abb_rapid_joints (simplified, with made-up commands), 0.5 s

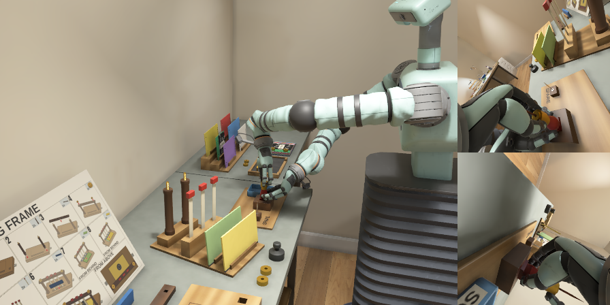R joints 55 17 -79 85 -7 -33 12, 489 130 50, 87 18 -46, -19 98 1, 19, tips 10 20 106, 16 52 105, 3 52 108. L joints 85 24 -88 62 142 -139 -130, 497 130 101, 0 0 -100, 52 -85 0, 15, tips 12 -23 105, 18 -52 106, 3 -51 105. Torso joints 270. Base. Camera 202 1491 695, 28 -90 -33, -96 -30 0
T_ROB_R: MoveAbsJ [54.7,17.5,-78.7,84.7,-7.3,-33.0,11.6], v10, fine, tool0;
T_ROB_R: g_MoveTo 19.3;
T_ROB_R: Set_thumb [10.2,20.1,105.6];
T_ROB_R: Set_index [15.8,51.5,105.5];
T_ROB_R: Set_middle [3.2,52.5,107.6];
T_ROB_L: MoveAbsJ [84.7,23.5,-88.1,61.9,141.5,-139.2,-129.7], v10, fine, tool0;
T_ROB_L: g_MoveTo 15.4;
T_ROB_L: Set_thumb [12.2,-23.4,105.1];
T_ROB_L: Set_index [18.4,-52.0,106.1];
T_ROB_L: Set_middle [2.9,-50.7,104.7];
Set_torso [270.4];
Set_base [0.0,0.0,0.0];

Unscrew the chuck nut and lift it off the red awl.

T_ROB_R: MoveAbsJ [54.8,17.5,-78.9,84.5,-7.0,-33.0,11.6], v10, fine, tool0;
T_ROB_R: g_MoveTo 4.5;
T_ROB_R: Set_thumb [12.0,43.9,98.8];
T_ROB_R: Set_index [17.0,39.0,101.3];
T_ROB_R: Set_middle [3.9,39.7,101.6];
T_ROB_L: MoveAbsJ [81.7,25.5,-83.0,46.3,160.3,-129.9,-94.9], v150, fine, tool0;
T_ROB_L: g_MoveTo 0.4;
T_ROB_L: Set_thumb [14.7,-40.9,100.3];
T_ROB_L: Set_index [17.6,-40.2,102.4];
T_ROB_L: Set_middle [3.0,-46.7,103.2];
Set_torso [269.5];
